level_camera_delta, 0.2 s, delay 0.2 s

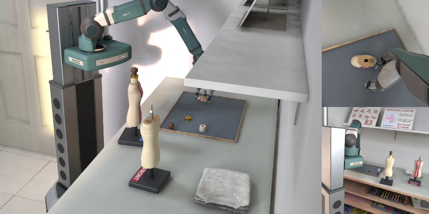R 247 829 1924, -37 93 -2, 93 37 6, 29, tips 15 16 124, 15 77 125, 6 43 74. Base. Camera 861, 1 42 91, 100 -3 0

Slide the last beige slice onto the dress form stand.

R504491505500498500501t500500500i500501500m500500500 B500500500
